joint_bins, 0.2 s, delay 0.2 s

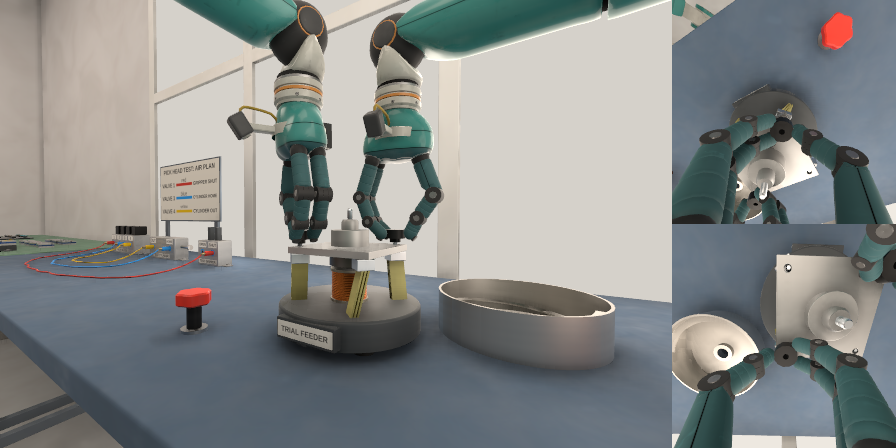R joints 128 38 -84 65 107 -93 -12, 585 -29 130, -1 0 -100, 39 92 0, 19, tips 0 -18 145, 12 17 147, -12 18 146. L joints 145 49 -113 84 -54 75 84, 551 91 130, 0 -1 -100, 84 54 0, 15, tips 0 16 145, 12 -17 146, -12 -15 146. Torso joints 396. Base. Camera 187 9 143, 99 10 -2, 10 -99 0

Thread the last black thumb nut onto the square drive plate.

123 127 138 127 120 122 42 47 128 128 128 128 128 128 128 128 128 119 130 144 127 118 137 47 0 128 128 128 128 128 128 128 128 128 128 128 128 128
